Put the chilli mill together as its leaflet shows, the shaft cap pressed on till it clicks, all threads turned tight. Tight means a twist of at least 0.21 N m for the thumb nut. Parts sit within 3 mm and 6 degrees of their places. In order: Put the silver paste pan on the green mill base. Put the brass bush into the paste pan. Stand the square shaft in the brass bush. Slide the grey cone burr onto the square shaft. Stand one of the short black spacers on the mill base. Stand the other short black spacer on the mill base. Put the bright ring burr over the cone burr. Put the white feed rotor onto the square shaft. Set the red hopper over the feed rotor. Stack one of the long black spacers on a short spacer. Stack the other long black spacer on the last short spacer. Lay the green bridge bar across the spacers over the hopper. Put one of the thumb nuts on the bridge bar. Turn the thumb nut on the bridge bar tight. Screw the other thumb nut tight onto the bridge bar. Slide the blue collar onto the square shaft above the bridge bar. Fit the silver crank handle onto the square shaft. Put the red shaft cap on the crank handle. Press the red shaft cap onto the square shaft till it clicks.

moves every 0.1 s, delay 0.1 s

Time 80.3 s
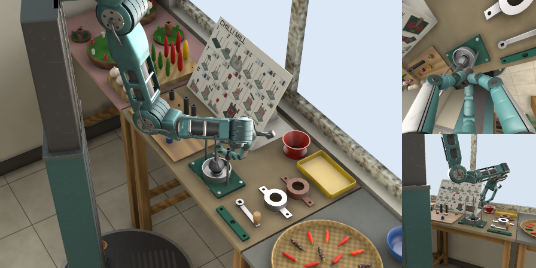C543 R523855613479594528454516412010t500484652i505503651m485509651e465809605

R500538499505502502500
R500538500504501501500
R500537500
R500534500
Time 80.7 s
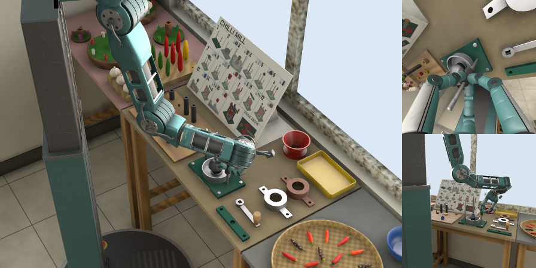C543 R523871613477590536453521415010t500484652i505503651m485509651e468808603

R500528500
R500522500
R500515500
R500509500t500507497i495497497m509495495
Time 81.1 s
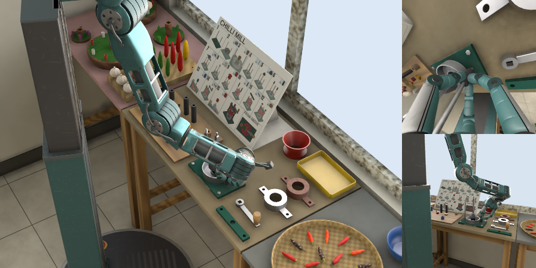C543 R523882613477591536453521415010t500484652i505503651m485509651e472807601

R499504500t500502499i498499499m503498499
Rt500499500i501500500m499500500
Rt500499500i501501500m499501500
Rt500498500i502501500m499501500
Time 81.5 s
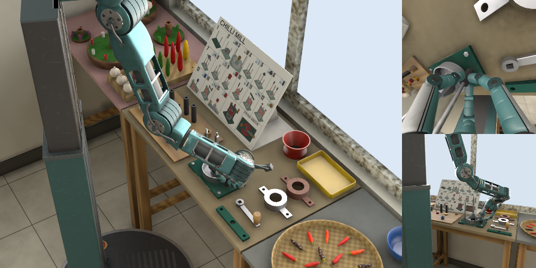C543 R523884613477591535453521415012t500482652i505503651m483510652e473806601

Rt500498500i503502500m498501500
R500500501t500496500i504503500m497502500
hold
Rt500499500i508505501
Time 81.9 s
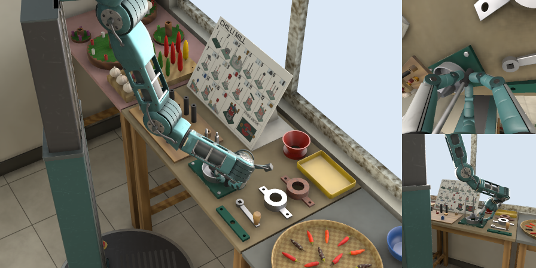C543 R523884613477591535453521415018t500479652i509505651m481511652e473806601

Ri509505501m500500501
Ri508505501m501499501
hold
Rt500499500
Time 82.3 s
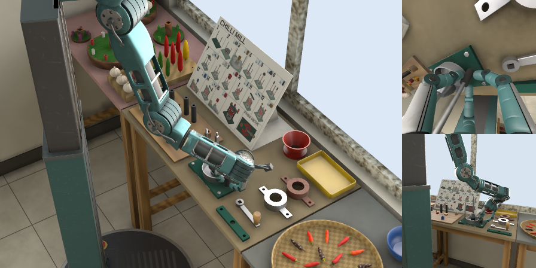C543 R523884613477591535453521415026t500479652i517510652m480511653e473806601

hold
hold
R500481500t500498500i502501500m499501500
R500461500499499499500
R499449502497498499500
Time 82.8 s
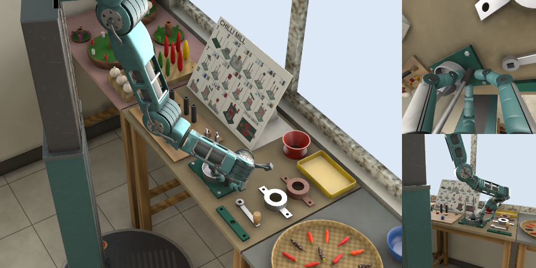C543 R523881613477591535453521415027t500478652i519511652m481511653e471807601

R498445503497497499500
R498443505497497499500
R498443507497496499500
R495444511496496499500
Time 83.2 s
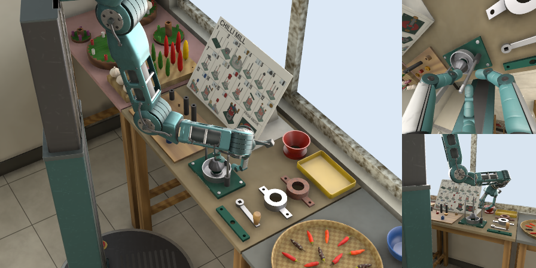C543 R522859614478593530456519412030t500476652i520512652m480512653e465808604

R493448517495495498500
R487466530495495498500
R482486542494494498500
R478503549494494498500
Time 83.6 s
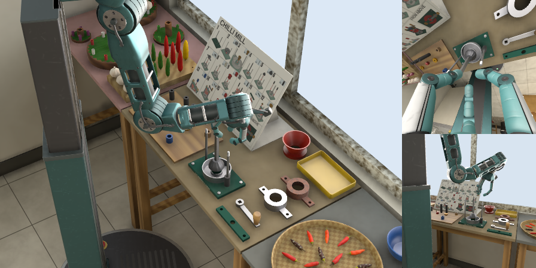C543 R519839621480595522463513408030t500476652i520512652m480512653e464809607

R478512551495495497500
R478516551495495497500
R478517550495495497500
R478518550495495497500
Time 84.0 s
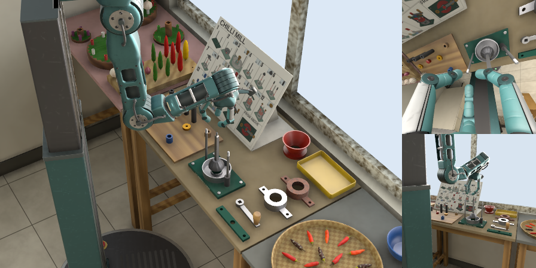C543 R510842642482598512471506405030t500476652i520512652m480512653e454810611

R478518550496495497500
R478518551496495497500
R477518551495495497500
R478518551495495497500
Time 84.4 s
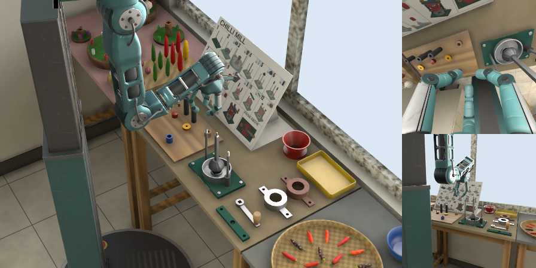C543 R501850663485599502478499402030t500476652i520512652m480512653e451810611

R479517551495495497500
R478518552495495498500
R478518552495495498500
R478518551495495497500
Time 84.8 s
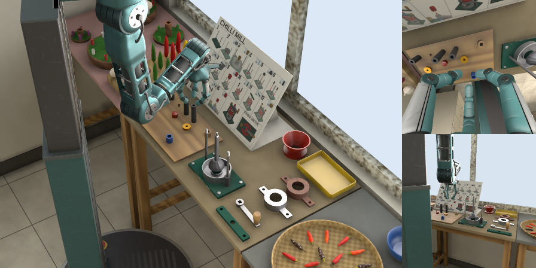C543 R492857684489599493485491401030t500476652i520512652m480512653e456809618

R478517551496495497500
R478517551496495497500
R478517550495495497500
R479516548495495497500
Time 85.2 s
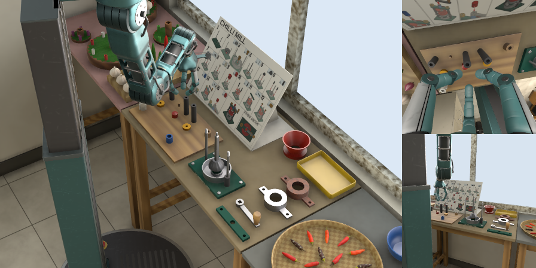C543 R481866707495598483493483402030t500476652i520512652m480512653e460804641

R481515546496496498500
R485512537497497498500
R488509526498497499500
R493505513
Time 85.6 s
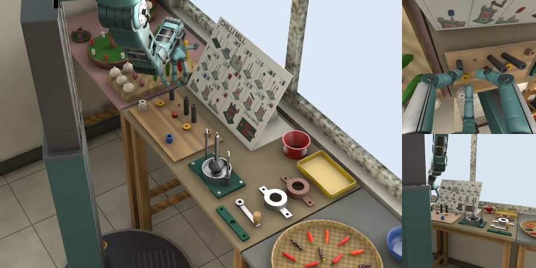C543 R474871725500597476498476403030t500476652i520512652m480512653e461793660

hold
hold
hold
hold
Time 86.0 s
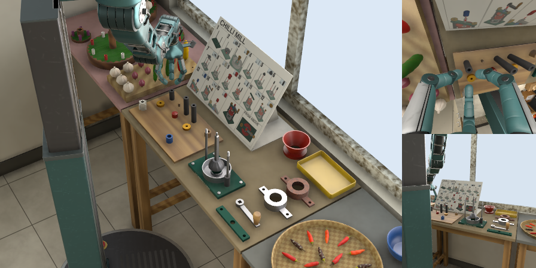C543 R473872727500597476499476403030t500476652i520512652m480512653e460792662

R500501500
R500505500e500504501
R500509500e500509501
R501510499e500511500
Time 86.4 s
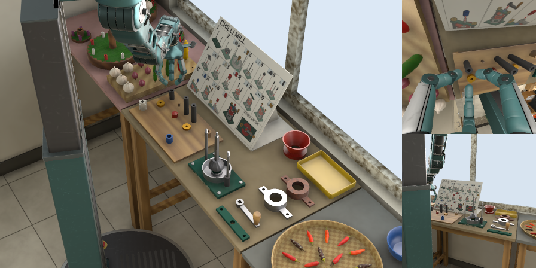C543 R473873727500597476499476403030t500476652i520512652m480512653e460792662

R501506500e500507500
R500502500
hold
hold
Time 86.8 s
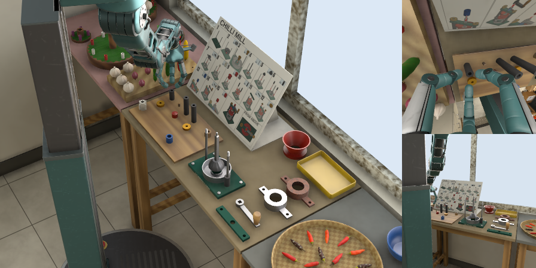C543 R473876727500597476499476403030t500476652i520512652m480512653e461796662

R500510499
R500519499t500502500i498499500m503498500
R500519499t500504500i496498500m505497500
R500513500500500500500t500504500
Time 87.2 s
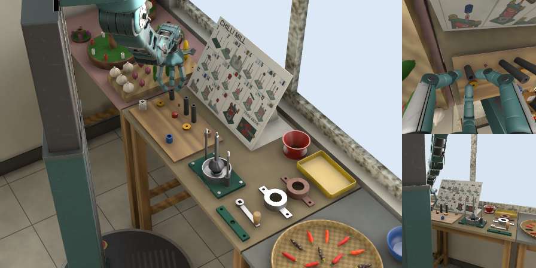C543 R473881727499597476499476403027t500478652i519511652m482510653e461793665

R500507500t500504500i496498500m505497500
Rt500504500i496498500m505497500
Rt500504500i499500500m501499499
Rt500504500m500500499
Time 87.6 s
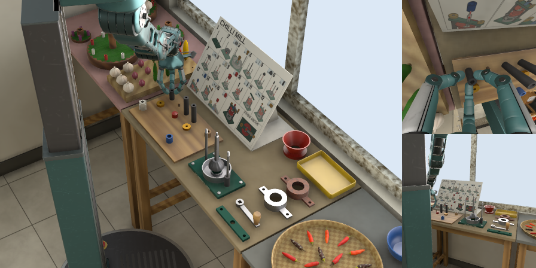C543 R473883727499597476499476403019t500483652i517510653m485509654e462791667

R500501500t500504500i500500499
Rt500504500
Rt500504501
Rt500504500
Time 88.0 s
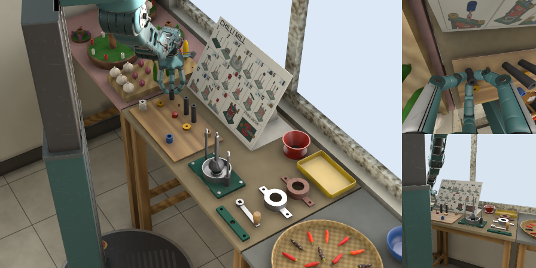C543 R473883727499597476499476403017t500487652i517510652m484509653e461791667

Rt500505500
Rt500506500
Rt500502499i498499499m502499499
Rt500503497i494496497m507496496
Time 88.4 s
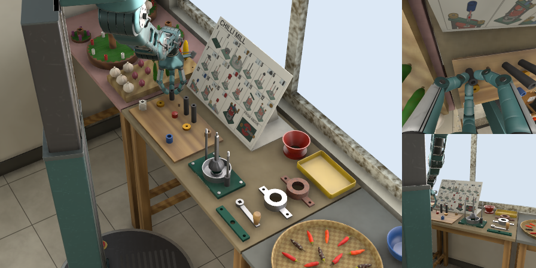C543 R473883727499597476499476403014t500492653i517510652m484509653e461791667

R500498500t500505496i490495496m511494495
R500485499
R501472497t500504498i492496497m509495496
R505467486i492496496
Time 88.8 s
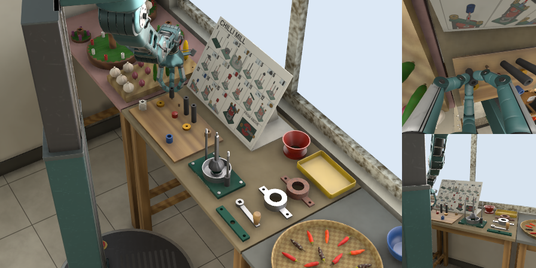C543 R473879727499597476499476403011t500493651i516509652m486508652e461793665

R510467474t500505497i490495495m510494495
R513470464t500506497i489494494m512494494
R516473457
R518475452i489494494
